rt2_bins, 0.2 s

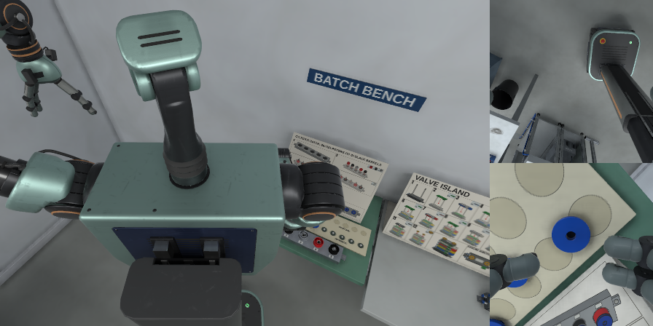R 505 -240 858, 0 0 -100, 96 29 0, 46, tips 0 -32 130, 12 31 131, -12 31 131. L 338 392 1446, 0 0 -100, 0 -100 0, 126, tips 0 75 145, 12 -74 147, -12 -74 147. Base. Camera -235 -92 1882, 66 0 -75, 0 -100 1

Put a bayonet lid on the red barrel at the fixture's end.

0 128 128 114 128 128 128 163 128 128 128 128 128 128 128 128 128 128 128 128 128 128 128 0 128 128 128 128 128 128 128 128 128 128 128 128
